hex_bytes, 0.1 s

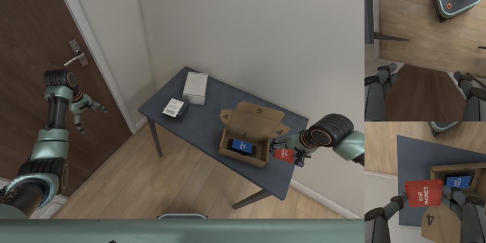R 409 589 261, 6 98 17, -93 0 37, 65, tips 0 -43 145, 12 39 147, -12 39 147. L -412 594 423, 0 100 0, -44 0 -90, 115, tips 0 67 145, 12 -65 147, -12 -65 147. Base. Head 0 55. Camera 1523, 0 82 57, 100 0 0

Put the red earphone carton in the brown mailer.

81B8AB80B80080080099F800800800800800800800800800800800800800800800158800800800800800800800800800800800800800800
